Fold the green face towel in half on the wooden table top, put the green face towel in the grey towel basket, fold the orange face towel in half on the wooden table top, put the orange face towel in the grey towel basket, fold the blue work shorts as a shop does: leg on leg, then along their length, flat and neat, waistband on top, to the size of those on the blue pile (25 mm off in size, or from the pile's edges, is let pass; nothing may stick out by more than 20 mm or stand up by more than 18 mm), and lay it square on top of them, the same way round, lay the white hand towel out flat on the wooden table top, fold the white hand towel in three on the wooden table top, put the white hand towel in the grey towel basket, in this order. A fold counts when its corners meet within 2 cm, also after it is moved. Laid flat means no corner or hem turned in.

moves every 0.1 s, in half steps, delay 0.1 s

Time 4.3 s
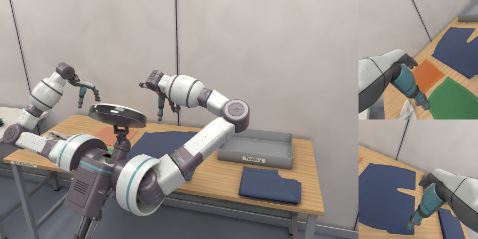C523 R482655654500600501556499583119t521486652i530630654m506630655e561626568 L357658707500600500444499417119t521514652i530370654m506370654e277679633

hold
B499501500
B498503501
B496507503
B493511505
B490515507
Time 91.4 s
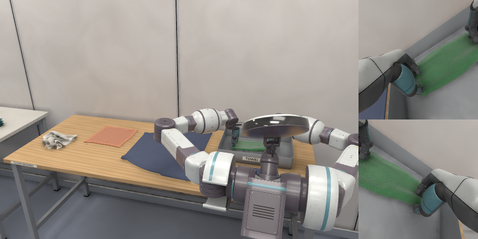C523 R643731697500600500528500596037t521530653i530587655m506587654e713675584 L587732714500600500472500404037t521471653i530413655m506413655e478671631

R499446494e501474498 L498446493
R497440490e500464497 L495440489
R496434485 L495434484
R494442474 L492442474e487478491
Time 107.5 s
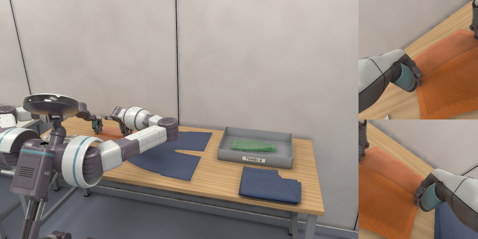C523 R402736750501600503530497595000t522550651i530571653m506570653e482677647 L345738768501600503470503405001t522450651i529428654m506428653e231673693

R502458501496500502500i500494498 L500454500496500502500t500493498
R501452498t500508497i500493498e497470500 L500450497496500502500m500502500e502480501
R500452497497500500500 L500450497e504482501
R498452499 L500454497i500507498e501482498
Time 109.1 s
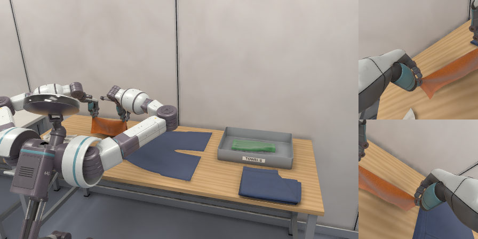C523 R401701745500600500530500595000t522551651i530571654m506569653e482659645 L344702763500600500470500405000t523449652i530429654m506432653e230659691

L500498500
hold
hold
hold
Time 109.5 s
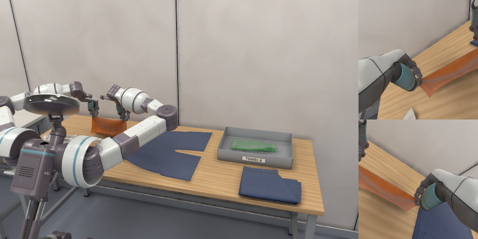C523 R401700745500600500530500595000t522551651i530571654m506569653e482659645 L344701762500600500470500405000t523449652i530429654m506432653e230658691

hold
hold
hold
hold
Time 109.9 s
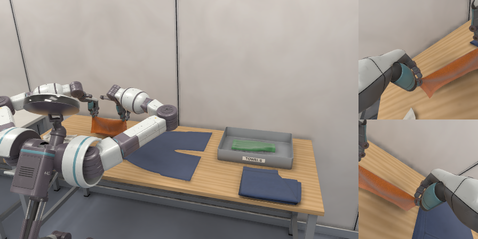C523 R401700745500600500530500595000t522551651i530571654m506569653e482659645 L344701762500600500470500405000t523449652i530429654m506432653e230658691

hold
hold
hold
hold
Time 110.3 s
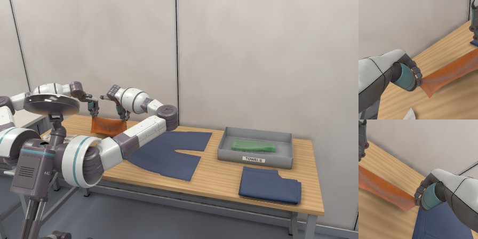C523 R401700745500600500530500595000t522551651i530571654m506569653e482659645 L344701763500600500470500405000t523449652i530429654m506432653e230658691

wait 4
R502502507 L501502506
R505504514 L505504514
R506510522 L508508523
R509512529 L509512529
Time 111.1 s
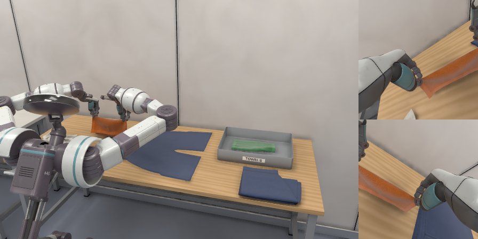C523 R401701746500600500530500595000t522551651i530571654m506569653e481659645 L344702764500600500470500405000t523449652i530429654m506432653e230658691

R509514531 L510514530
R509512531 L509512531e518508513
R510514530e491502509 L509512531e518512516
R510514530 L509514531
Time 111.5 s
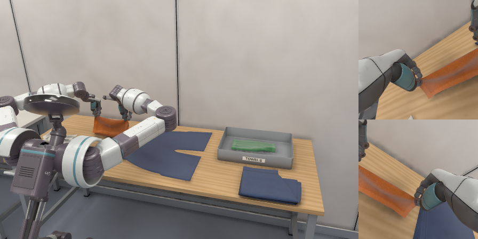C523 R403703753500600500530500595000t522551651i530571654m506569653e480661647 L346705771500600500470500405000t523449652i530429654m506432653e234659694

R510512530 L510514530
R509518529 L510516527
R509518529 L510518527
R508520526 L508520526
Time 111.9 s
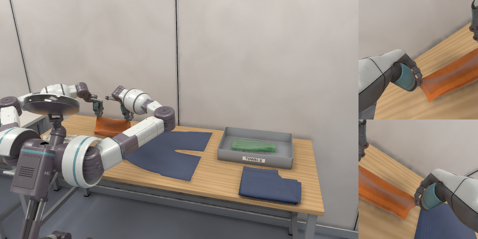C523 R405706759500600500530500595000t522551651i530571654m506569653e478662649 L348708777500600500470500405000t523449652i530429654m506432653e238660696

R510522524 L507522525
R508524523 L508524523
R508526523 L508526523
R506526522 L508526523e513520509
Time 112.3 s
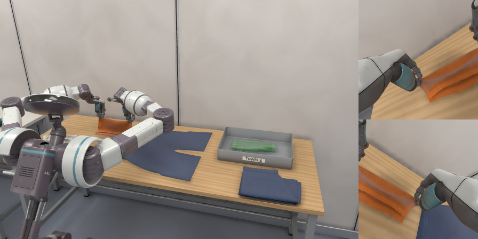C523 R407711764500600500530500595000t522551651i530571654m506569653e476665651 L350712782500600500470500405000t523449652i530429654m506432653e241662698

R506526522e490506510 L508524523
R506526522 L506526522
R506520522 L506522522
R507530518 L506530519
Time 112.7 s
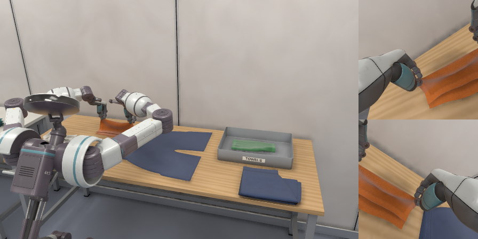C523 R408715769500600500530500595000t522551651i530571654m506569653e474667653 L351717787500600500470500405000t523449652i530429654m506432653e244664700

R506528522 L508528523e516518509
R508528523 L506528522e516518509
R505528521 L506528519e514516508
R506528519 L506526519e512516507
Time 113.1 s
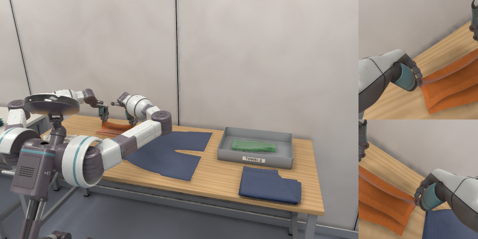C523 R410722773500600500530500595000t522551651i530571654m506569653e473671655 L352724791499600500470500405000t523449652i530429654m506432653e248667702

R507526518 L506526519
R507526520 L506528519
R507528520 L507528520
R506528519 L506528519
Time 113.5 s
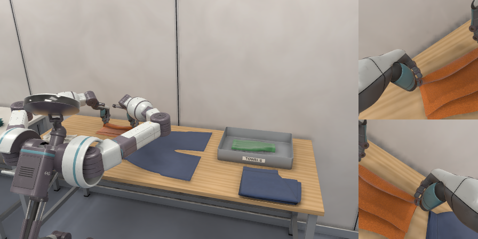C523 R411728777500600500530500595000t522551651i530571654m506569653e471674657 L354729795500600500470500405000t523449652i530429654m506432653e251670703

R505526516 L505526516
R502522514e492506507 L505522514
R505516511 L503516512
R504510508 L501512508
